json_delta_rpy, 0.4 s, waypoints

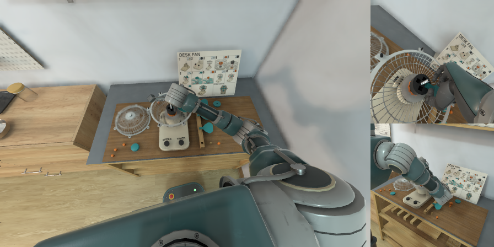R 536 -65 185, 0 -1 -100, 99 -16 0, 10, tips 17 29 106, 18 64 107, 6 43 71, -10 41 61, -21 39 56. Base. Head -14 60. Camera 118 -19 725, 48 -11 -87, -23 -97 0

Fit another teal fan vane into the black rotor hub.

{"arm": {"position": {"x": 0.5, "y": 0.4, "z": 46.1}, "thumb": {"thumb_x": 0.1, "thumb_y": -0.2, "thumb_z": 0.1}, "index": {"index_x": -0.8, "index_y": 0.4, "index_z": 0.0}, "middle": {"middle_x": 0.0, "middle_y": 0.2, "middle_z": 2.0}, "ring": {"ring_x": 0.1, "ring_y": -0.2, "ring_z": 3.7}, "little": {"little_x": 0.3, "little_y": -0.1, "little_z": 2.8}}, "base": {"forward": -0.1, "left": 0.0, "turn_left": 0.0}}
